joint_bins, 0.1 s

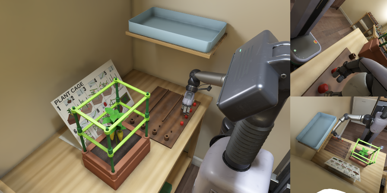R joints 89 89 68 69 -48 -87 -122, 327 -469 818, -1 0 -100, -6 100 0, 28, tips 12 19 105, 20 59 105, 5 60 105, -8 34 55. Torso joints 737. Base. Camera 87 392 1657, 39 -65 -65, -85 -52 1

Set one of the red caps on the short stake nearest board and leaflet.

126 127 126 127 130 131 126 88 128 128 128 128 128 128 128 128 128 128 128 128 128 128 128 128
